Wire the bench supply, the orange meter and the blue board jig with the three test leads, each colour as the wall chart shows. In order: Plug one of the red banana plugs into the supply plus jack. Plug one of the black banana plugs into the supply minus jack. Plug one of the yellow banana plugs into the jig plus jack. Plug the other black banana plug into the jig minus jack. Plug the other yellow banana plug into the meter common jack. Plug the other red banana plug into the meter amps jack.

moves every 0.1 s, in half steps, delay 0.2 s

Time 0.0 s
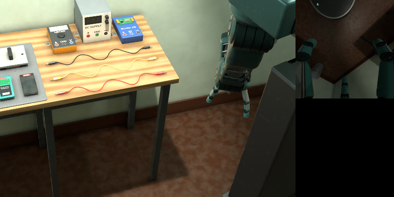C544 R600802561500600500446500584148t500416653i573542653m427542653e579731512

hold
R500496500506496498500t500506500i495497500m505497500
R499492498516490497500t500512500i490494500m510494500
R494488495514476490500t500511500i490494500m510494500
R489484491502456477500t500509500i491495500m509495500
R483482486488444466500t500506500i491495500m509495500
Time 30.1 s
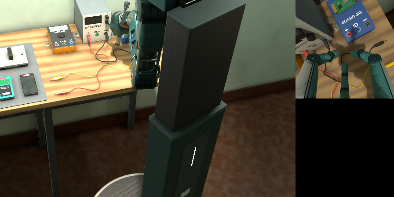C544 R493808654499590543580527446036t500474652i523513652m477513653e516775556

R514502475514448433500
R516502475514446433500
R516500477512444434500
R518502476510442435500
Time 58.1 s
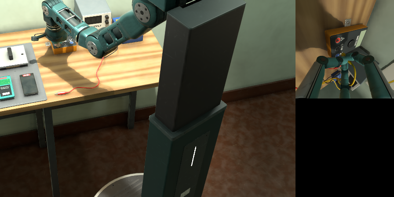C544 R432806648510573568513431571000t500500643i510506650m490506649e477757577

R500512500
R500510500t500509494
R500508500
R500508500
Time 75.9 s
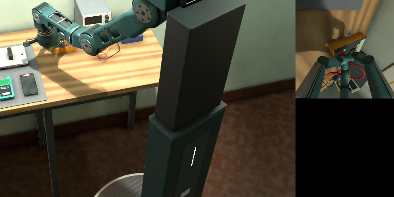C544 R424810645511571570513429569000t500500645i510506650m490506650e472753576

R501520502
R500524500
R502526499
R502526499
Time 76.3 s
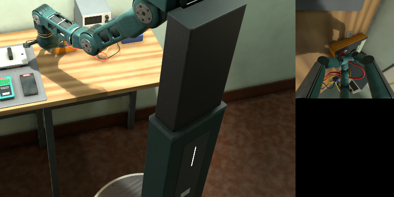C544 R424812645511570571513429569000t500500645i510506650m490506650e472753576

hold
hold
R500510500i471483476m530483476
R500506500t500503497i479488485m521488485
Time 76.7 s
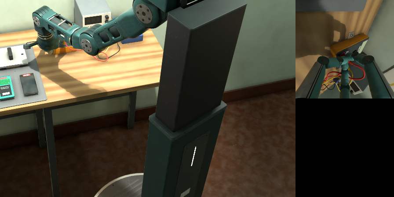C544 R424813645511570571513428568000t500500645i510505650m490506650e472753576

R500502500t500489504i496498497m505497497
R500498500t500481507i507504502m493504502
R501496502t500482507i509505503m492505503
R501496502i509505503m491505503
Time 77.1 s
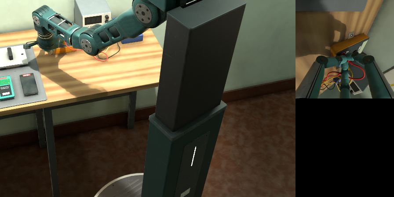C544 R424813644511570570513429569003t500495646i510506650m490506650e472753576

R501498502i505503502
Rt500495502i501501500m499501500
Rt500495502
Rt500494502
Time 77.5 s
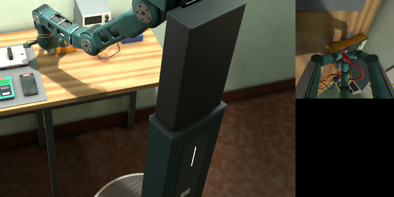C544 R424812645511571570513429569024t500483651i519511653m481511653e472753576

R501498496t500492502i501501500m499501500
R499480482t500491502
R496458466501500502500t500490502i502501500m498501500
R497440453507498508500t500491500i506504500m494504500
R503434445513498515500t500491499i511506500m489506500
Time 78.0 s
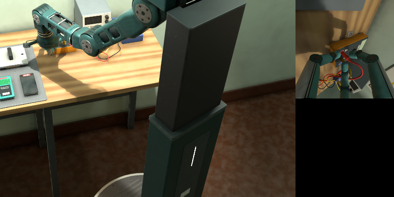C544 R424810643511571570513429570028t500477653i519511652m481511652e472754575

R514432440516500520500t500488499i514508500m486508500
R521434442517500524500t500489499i514508500m487508500
R518448455516498525500t500492500i509505500
R512466471514498519500
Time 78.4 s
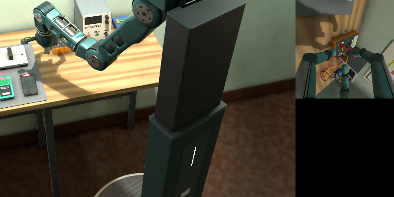C544 R425796632503566575519426565051t500464653i528516652m472516653e480763565

R507482488509500510500
R501494498503502503500
R498500501
hold
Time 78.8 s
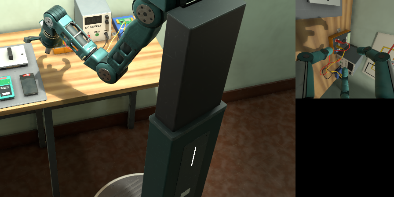C544 R428788625493559581529424558069t500457653i537521652m463521653e488769558

hold
hold
hold
hold
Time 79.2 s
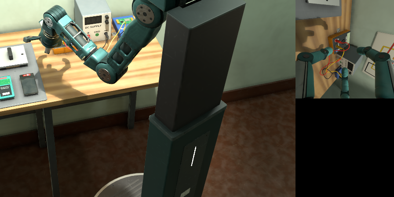C544 R427788625493559581530424558069t500457653i537521652m463521653e488769558

hold
hold
hold
hold
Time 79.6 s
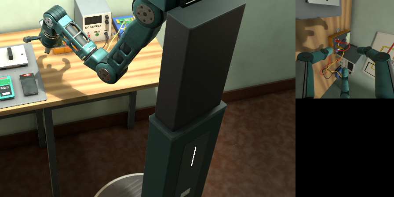C544 R427788625493559581530424558069t500457653i537521652m463521653e488769558

hold
hold
hold
hold
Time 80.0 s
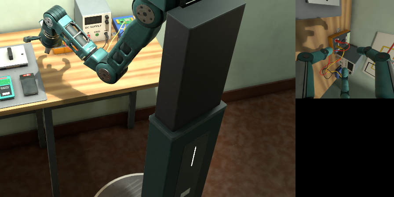C544 R427788625493559581530424558069t500457653i537521652m463521653e488769558

done
